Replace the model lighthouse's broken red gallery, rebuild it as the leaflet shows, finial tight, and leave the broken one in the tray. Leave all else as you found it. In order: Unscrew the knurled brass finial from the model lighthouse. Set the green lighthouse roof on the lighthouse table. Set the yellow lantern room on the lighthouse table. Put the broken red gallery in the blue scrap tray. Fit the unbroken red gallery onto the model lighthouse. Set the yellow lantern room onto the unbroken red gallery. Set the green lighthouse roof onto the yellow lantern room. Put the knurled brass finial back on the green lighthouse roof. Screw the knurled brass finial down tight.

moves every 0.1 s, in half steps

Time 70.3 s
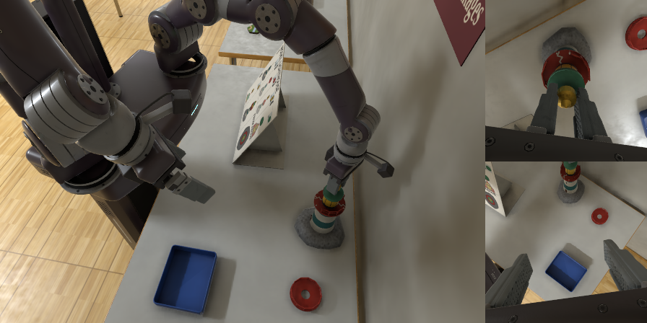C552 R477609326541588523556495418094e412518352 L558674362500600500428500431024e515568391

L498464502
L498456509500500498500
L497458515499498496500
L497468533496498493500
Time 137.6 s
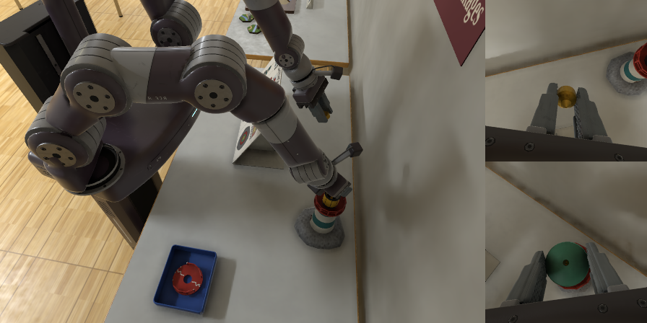C552 R558673364548580534558500419052e488570343 L557658413552585491450521416024e483555426

R496508499
R498508498
R498508500
R498508500
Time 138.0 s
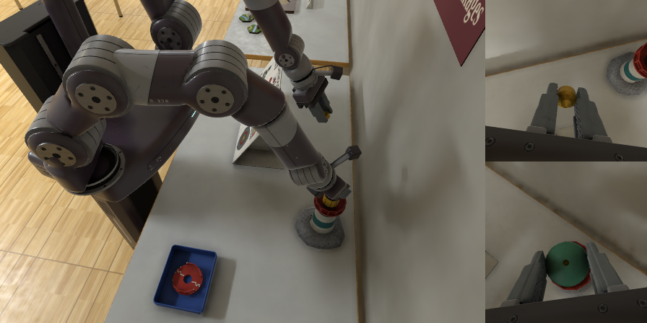C552 R558675364548581534558500419052e489572343 L557658413552585491450521416024e483555426

R498508498
R498508498
R498508498
R496508501
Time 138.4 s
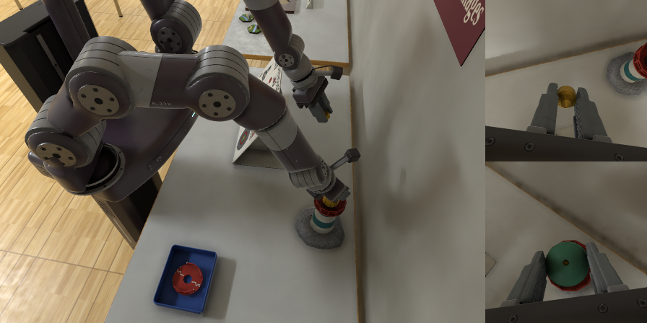C552 R558677364548580534558500419052e489574343 L557658413552585491450521416024e483555426

R496510501
R498510498
R498508498
R498506498
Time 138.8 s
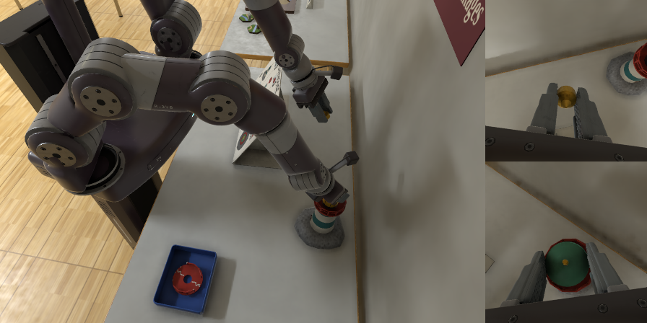C552 R558680364548581534558500419052e490576343 L557658413552585491450521416024e483555426

R498508500
R498508500
R498506498
hold
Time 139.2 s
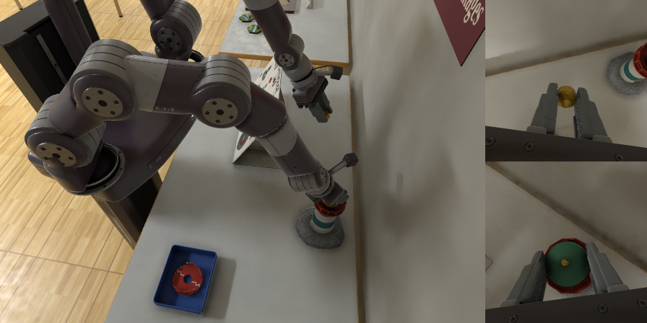C552 R558681364549580534558500419052e490577343 L557658413552585491450521416024e483555426

R498498498
hold
hold
hold
hold
